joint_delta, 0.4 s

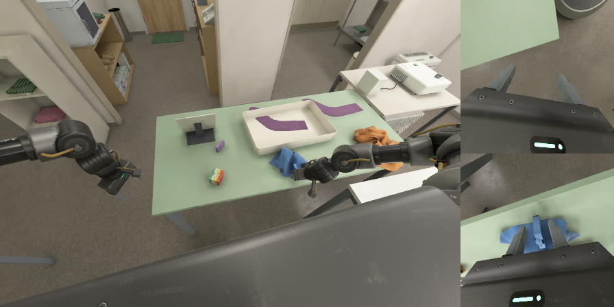R joints 53 66 -105 111 -26 -42 120, 390 -418 817, 35 -5 -94, 13 99 0, 44. L joints 83 41 -110 105 -67 -11 30, 468 295 920, 0 0 -100, -84 54 0, 84. Torso joints 861. Base. Head -14 56. Camera 120 -18 1544, 54 -14 -83, -24 -97 0

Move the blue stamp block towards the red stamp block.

R494498499495515498489460 B500500500 E501500
